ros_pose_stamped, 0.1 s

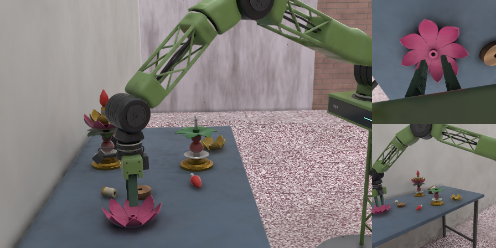R 1017 341 811, 0 0 -100, -2 -100 0, 31. Base. Camera 1171 1495 1333, -24 -93 -26, -97 26 -2
pose: {position: {x: 1.0170, y: 0.3415, z: 0.8111}, orientation: {x: -1.000, y: 0.009, z: 0.001, w: 0.002}}
gripper: {position: 0.0311}
base: {forward: 0.0000, left: 0.0000, turn_left: 0.000}

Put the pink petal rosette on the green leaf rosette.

pose: {position: {x: 1.0177, y: 0.3422, z: 0.8071}, orientation: {x: -1.000, y: 0.009, z: 0.001, w: 0.002}}
